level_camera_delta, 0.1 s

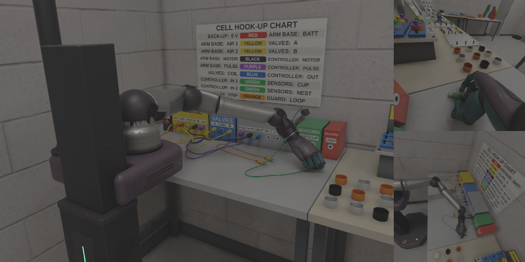R 437 495 1109, 46 88 14, 29 0 -96, 11, tips 17 28 106, 17 65 108, 7 44 74, -10 40 66, -21 39 59. Base. Camera 509, -1 29 96, 100 4 0

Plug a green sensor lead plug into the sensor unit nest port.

R501516498500499500496t500503500i501495500m500500500r500500500l500500500
